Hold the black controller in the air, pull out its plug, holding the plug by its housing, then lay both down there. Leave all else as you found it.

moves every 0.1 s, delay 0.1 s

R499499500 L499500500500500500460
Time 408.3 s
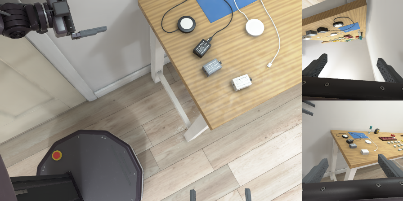C576 R536669237504524597595470503110e470617152 L464672356589530535474469592110e364611280

L502499497500500500460e504502496
L506499492501500501460e509504488
L515499484503501502460e511505484
L524498475505501504460
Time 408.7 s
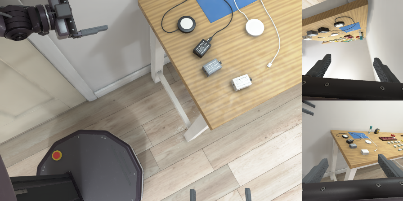C576 R536669238504524597595470503110e470617152 L466672354588530535475468591086e365612277

L530498472508502506473
L531500474511504509500
L528502479512504511500
L523502484513504512500
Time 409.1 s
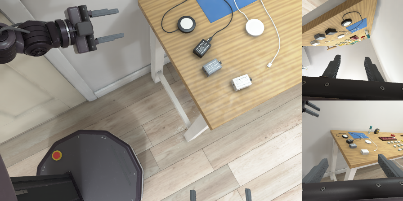C576 R537669237504524597595470503110e470617152 L479672343586535536483453587052e370614271

L520503487513505512500
L518503489513506511500
L517503491512506511500
L517503492512506512500
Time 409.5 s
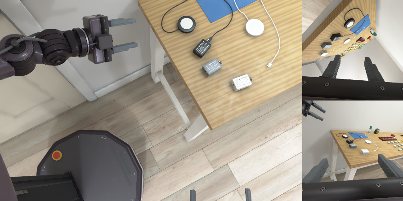C576 R537669237504524597595470503110e470617152 L490673337582544537502433574052e375616270

L517504493512506512500
L517505494512506511500
L516505495511507512500
L516504496511507512500e511508511
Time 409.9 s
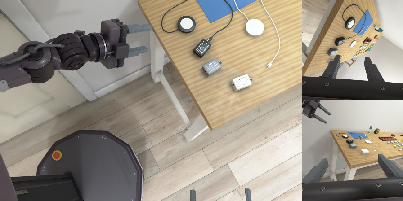C576 R537669237504524597595470503110e470617152 L498676334577552538522423560052e380619272

L516505496511507512500
R498500501500500500460 L515506497511507512500
R499499502500500500460 L516505497511508512500
R501499506500500499460 L516505498510509512500
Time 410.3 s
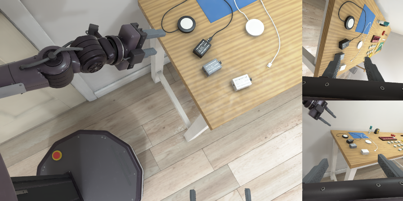C576 R537669238504524597595470503110e470617152 L505678332571559539543420542052e386623276

R503499512499500498500 L515505499510509511500
R505498519498500498500 L514506499510509511500
R507497527497500497460 L514506500510509512500
R508498533497501496460 L514506501510509512500
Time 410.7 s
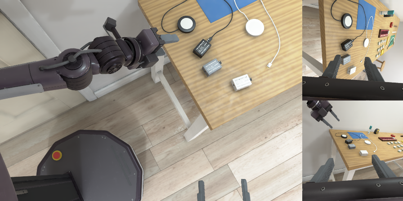C576 R539669244505525597595468504076e471618155 L512681332566564539559423525052e391625281

R510498537497501496460 L513507501509509512500
R511497538496501496500 L513507500508509512500
R511498538496500496500 L513507501508510512500
R510498538496500495500 L513506501508511512500
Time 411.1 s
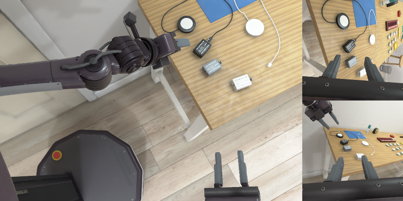C576 R545668262507530595592462505030e476622165 L519684332559571539576436502052e402628289

R511499537496501495500 L512506502508511512500
R510499537496501495500 L511507503508511512500
R510499538495500495500 L510507502508511512500
R511499538495500495500 L510507502507511512500
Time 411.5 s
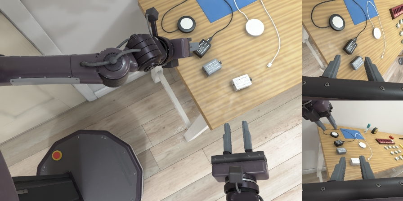C576 R550668279510536593589455508030e482624176 L525688333552576539586452481052e410628297

R511500537495500494500 L510507503506511512500
R510501537494500494500 L510506503506512511500
R511502537493500493500 L509506503506512511500
R511503536493500492500 L507507504506512512500
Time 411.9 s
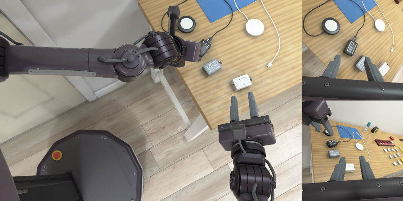C576 R555669296513543589585448512030e489624188 L530691335544581539587470461052e418627303

R510504535492500492500 L507507504506512512500
R509506533491500492500 L507507503505513511500
R508506528491499492500 L506506503505513511500
R506506519492499492500 L504506504504512511500
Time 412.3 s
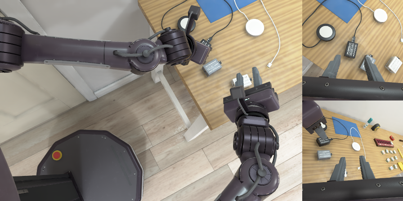C576 R560672311518552583578440521030e495621200 L533695336537585538582490443052e426625308

R503505511494499494500 L503504503503509509500
R501504506496500497500 L502502500502506506500
R500501502498500498500 L501500499501503503500
hold
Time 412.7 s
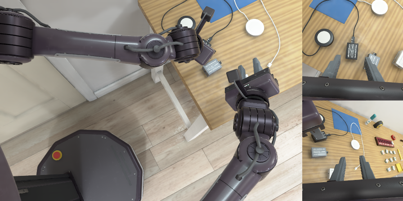C576 R562674315521556580573437525030e496619204 L534696338532587537576500435052e430624310

hold
hold
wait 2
R498498499 L499499499
hold
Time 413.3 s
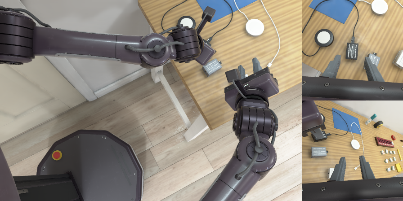C576 R561674315521556580573437525030e496619204 L534696338532587537576500435052e430624310

L498498499
hold
hold
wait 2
R499498499e504501500 Le502502504
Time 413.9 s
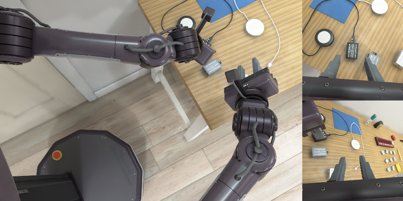C576 R561674315521556580573437525030e496619204 L534696337532587537576500435052e430624310

Re504504499
Re503507500 Le500507503
Re502508500 L499498499500501500500e500509502
Re502510500 Le500511501
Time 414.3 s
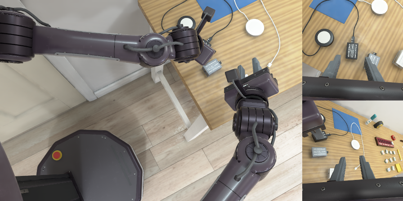C576 R561674315521556580573437526030e497623202 L534696337532587537576500435052e429627311

Re502512500 Le500513502
Re502514499 Le500514503
R499498500e503515499 Le500516503
Re503516500 Le501517503
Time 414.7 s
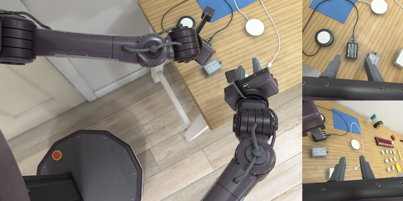C576 R561674314521556580573437525030e497629201 L534696337532587537575500434052e427633313

Re503518500 Le501518503
Re503518500 Le501519503
Re503518501 Le502519503
Re504518501 Le502518503
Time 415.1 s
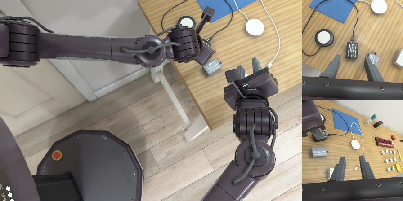C576 R561674315521557580573437526030e497636200 L534696337532587537575500434052e426640314

Re504518501 Le502518504
Re504518502 Le503518504
Re504518503 Le503519503
Re505518503 Le504519502
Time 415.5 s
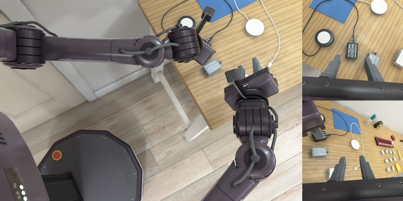C576 R561674315521556580573437525030e498646200 L534696337532587537575500434052e426650316

Re505517503 Le504519503
Re505517504 Le504518503
Re505517504 Le505518503
Re506516504 Le505518503
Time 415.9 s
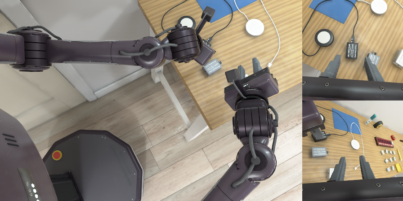C576 R561674314521556580573437525030e500654201 L534696337532587537576500434052e427659318

Re506516505 Le506518503
R499500499e506516505 Le506518503
Re505514505 Le506516502
Re505511505 Le506513501
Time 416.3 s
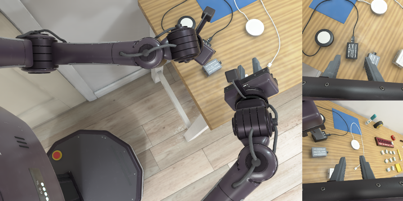C576 R561674314521556580573437525030e502662202 L534696337532587537575500434052e428667319

Re504508504 Le505510501
Re504507504 L499500500e505508501
Re503505503 L499501500e504507501
Le504505500
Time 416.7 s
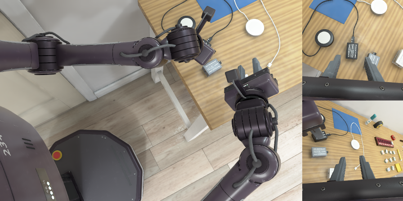C576 R561674314521556580573437525030e503665203 L534696338532587537576500435052e429670320

hold
hold
R499500499
hold
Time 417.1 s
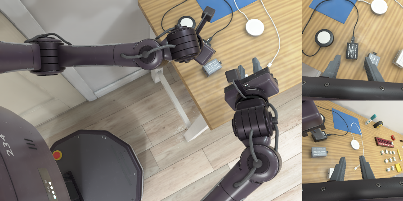C576 R561674314521556580573437525030e503666204 L534696337532587537576500434052e429671320

hold
hold
L500505501
L502512503
L505522506
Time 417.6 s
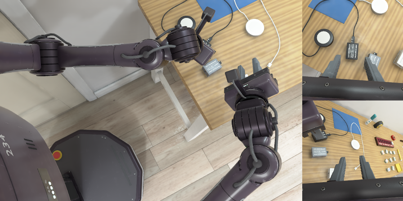C576 R561674314521556580573437525030e503666204 L535699338532587537576500434052e429672319

L506528508
L505525508501500499500
L504519506
L504514505
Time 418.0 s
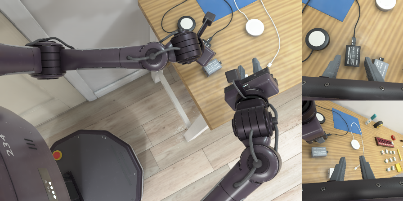C576 R561674315521556580573437525030e503666204 L538710342532587538576500435052e430672317

L503510504500500500500
L501504502
hold
hold
